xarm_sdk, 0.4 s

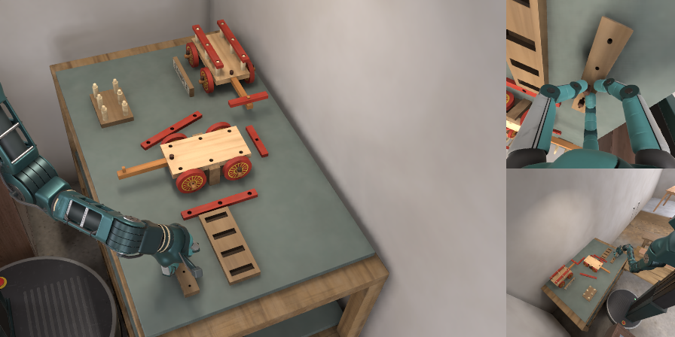R 418 -272 853, 18 24 -96, -98 15 -15, 14, tips 0 -15 152, 13 8 152, -14 8 153. Base. Camera 235 -985 2040, 29 58 -76, 92 -37 7
arm.set_servo_cartesian([417.9, -272.1, 853.2, -171.4, 14.9, -96.7])
arm.set_gripper_position(79)
arm.move_thumb(0.0, -14.9, 152.2)
arm.move_index(13.0, 7.5, 152.1)
arm.move_middle(-13.5, 7.8, 152.6)
base.move(0.0, 0.0, 0.0)

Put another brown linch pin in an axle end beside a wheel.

arm.set_servo_cartesian([418.3, -271.9, 857.8, -171.4, 14.9, -96.7])
arm.set_gripper_position(0)
arm.move_thumb(0.0, -12.0, 151.2)
arm.move_index(10.4, 5.7, 150.2)
arm.move_middle(-9.6, 5.9, 150.6)
